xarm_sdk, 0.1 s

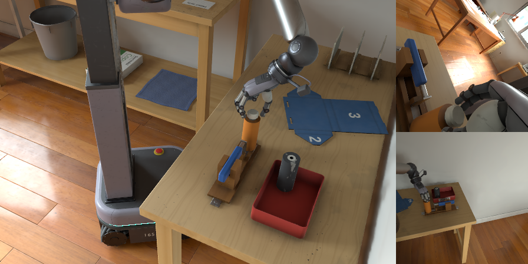R 302 -449 134, 0 0 -100, -99 14 0, 37, tips 12 15 104, 20 64 105, 5 64 105, -8 34 55. Base. Camera 37 -1233 773, 12 74 -66, 99 -13 3
arm.set_servo_cartesian([302.3, -449.3, 134.3, -180.0, -0.1, -98.3])
arm.set_gripper_position(386)
arm.move_thumb(12.3, 14.7, 104.5)
arm.move_index(19.8, 63.9, 105.4)
arm.move_middle(4.8, 63.9, 105.4)
arm.move_ring(-8.4, 33.8, 55.4)
base.move(0.0, 0.0, 0.0)

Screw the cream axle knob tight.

arm.set_servo_cartesian([302.2, -449.5, 135.4, -180.0, 0.0, -66.8])
arm.move_thumb(12.3, 14.0, 104.5)
arm.move_index(19.8, 64.0, 105.4)
arm.move_middle(4.8, 64.0, 105.4)
arm.move_ring(-8.4, 33.8, 54.8)
